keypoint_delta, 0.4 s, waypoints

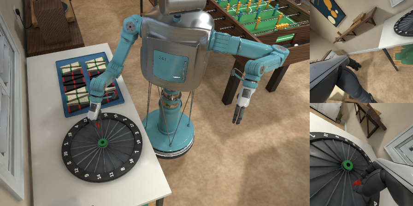R -286 1064 792, 0 100 1, -33 1 -94, 7, tips 15 31 125, 15 61 126, 7 45 62. L 416 878 737, 0 100 0, 32 0 95, 96, tips 15 12 123, 21 -106 124, 4 -106 125. Base. Camera 1149, 2 74 67, 100 -3 0

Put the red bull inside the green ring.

R534516422499500491503499504t501510498i501490497m500500500 L500500500500500500500500500 B500500500
